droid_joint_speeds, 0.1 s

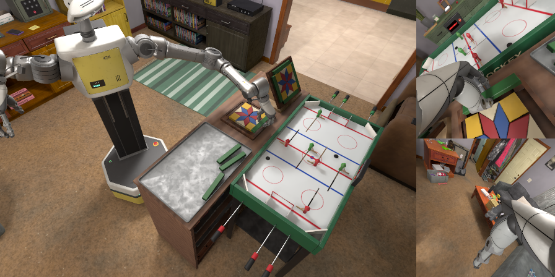R joints 90 115 -55 134 -85 89 -113, 376 -367 437, -1 0 -100, 91 -42 0, 104, tips 9 -10 133, 25 112 135, 7 113 135, -11 113 131. L joints 15 69 -13 75 62 -63 20, 556 723 69, -18 -8 -98, -91 -38 20, 22, tips 15 -31 134, 26 -69 135, 7 -70 135, -11 -46 62. Torso joints 746. Base. Camera 1293 -21 1129, -56 30 -77, 46 89 0

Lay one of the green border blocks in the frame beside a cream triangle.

[0.00, 0.00, 0.00, 0.00, 0.00, 0.00, 0.00, 0.00, 0.000, 0.000, 0.000, 0.000, 0.000, 0.000, 0.000, 0.000, 0.000, 0.000, 0.000, 0.000, 0.07, -0.05, -0.03, -0.30, 0.08, 0.09, -0.26, 0.93, 0.000, 0.000, 0.000, 0.000, 0.000, 0.000, 0.000, 0.000, 0.000, 0.000, 0.000, 0.000, 0.000, 0.000, 0.000, 0.00]
